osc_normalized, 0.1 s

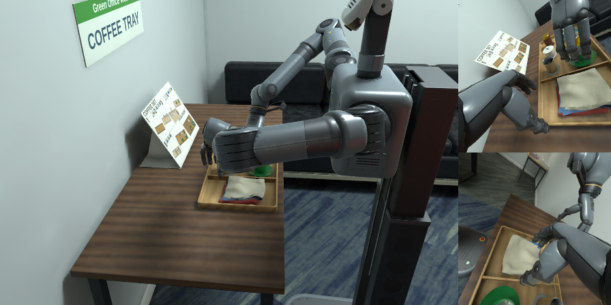R 367 -240 172, -4 1 -100, 29 96 0, 76, tips 17 1 124, 28 93 125, 6 93 125, -17 93 121. L 497 -91 177, -4 -1 -100, -44 90 1, 77, tips 16 0 124, 28 -93 125, 6 -94 125, -17 -92 121. Base. Camera 260 1018 868, 15 -86 -49, -99 -16 -2

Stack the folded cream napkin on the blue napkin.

[0.000, -0.036, 0.041, 0.000, -0.001, -0.023, -1.00, -0.001, -0.013, -0.006, 0.003, 0.011, -0.005, 0.000, 0.016, 0.001, 0.000, 0.000, 0.000, -0.012, 0.111, 0.045, 0.000, -0.003, 0.037, -1.00, -0.001, 0.006, 0.001, 0.003, -0.011, 0.001, 0.000, -0.007, 0.007, 0.003, -0.018, -0.001, 0.000, 0.000, 0.000]
